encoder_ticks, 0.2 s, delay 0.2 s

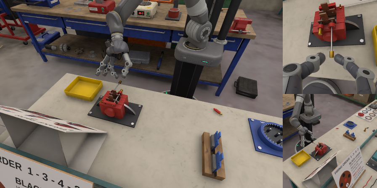R joints 44 23 -12 112 41 67 -22, 513 -315 126, 59 31 -74, 10 -94 -31, 19, tips 0 -22 176, 30 122 159, 0 20 178, -30 122 159. Torso joints 733. Base. Camera 1037 27 610, -64 -27 -72, -38 92 0
2544,2311,1906,3321,2516,2810,1797,19,0,-22,176,30,122,159,0,20,178,-30,122,159,733,0,0,2048

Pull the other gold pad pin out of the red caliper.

2490,2229,1946,3444,2744,2569,1674,19,0,-22,176,30,124,157,0,19,178,-30,124,157,733,0,0,2048
